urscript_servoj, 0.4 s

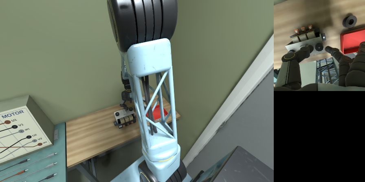R joints -1 15 -22 131 8 36 93, 499 -151 977, 0 -2 -100, -48 -88 2, 38, tips 0 -32 176, 30 124 157, 0 30 178, -30 124 158. Torso joints 489. Camera 8 153 1648, 60 -44 -66, -59 -81 0
servoj([-0.0224, 0.2544, -0.3810, 2.2830, 0.1314, 0.6218, 1.6183])
rq_move(191)
set_thumb([0.000, -0.032, 0.176])
set_index([0.030, 0.124, 0.157])
set_middle([0.000, 0.030, 0.178])
set_ring([-0.030, 0.124, 0.158])
set_torso([0.489])

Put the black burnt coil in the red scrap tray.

servoj([-0.0413, 0.2094, -0.3952, 2.2630, 0.0997, 0.6840, 1.6496])
rq_move(190)
set_index([0.030, 0.125, 0.156])
set_ring([-0.030, 0.125, 0.157])
